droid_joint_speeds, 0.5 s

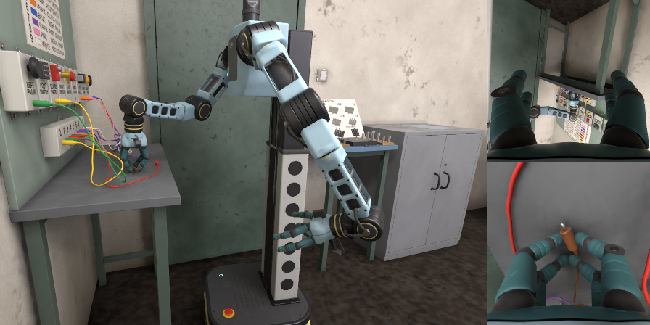R joints 34 -12 -43 65 5 -101 24, 474 14 839, 8 -16 -98, 95 32 2, 13, tips 18 -14 131, 19 15 132, -19 7 131, -19 -8 131. L joints -13 50 -118 43 67 98 -97, 3 366 724, 64 -67 -39, 68 72 -12, 112, tips 19 66 131, 19 -66 131, -19 -66 131, -19 66 131. Torso joints 760. Base. Camera 290 1053 1101, -20 -95 -24, -98 20 2

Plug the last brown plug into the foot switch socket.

[0.00, 0.00, 0.00, 0.01, 0.00, 0.00, 0.00, 0.67, 0.000, -0.030, -0.001, 0.000, 0.029, 0.000, 0.000, 0.041, -0.001, 0.000, -0.031, 0.000, 0.00, 0.00, 0.00, 0.00, 0.00, 0.00, 0.00, 0.00, 0.000, 0.000, 0.000, 0.000, 0.000, 0.000, 0.000, 0.000, 0.000, 0.000, 0.000, 0.000, 0.000, 0.000, 0.000, 0.000]
